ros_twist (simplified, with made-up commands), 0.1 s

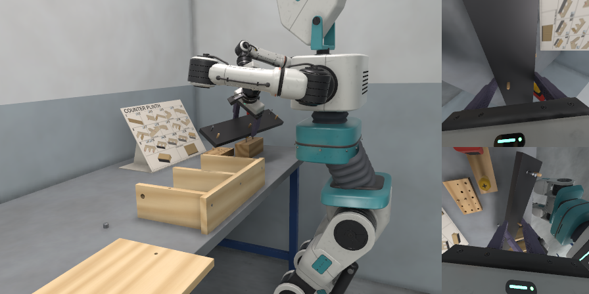R 424 -201 269, -24 38 -89, -92 21 33, 42. L 409 -124 181, 37 -56 -74, 81 -20 55, 100. Base. Camera -185 1260 420, 45 -87 -21, -89 -45 -3

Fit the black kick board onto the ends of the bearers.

right_twist: {linear: {x: 0.053, y: 0.063, z: 0.017}, angular: {x: 0.19, y: 0.35, z: -0.61}}
right_gripper: {position: 0.042}
left_twist: {linear: {x: 0.062, y: 0.072, z: 0.078}, angular: {x: -0.15, y: -0.70, z: -0.27}}
left_gripper: {position: 0.090}
cmd_vel: {linear: {x: 0.000, y: 0.000}, angular: {z: 0.00}}
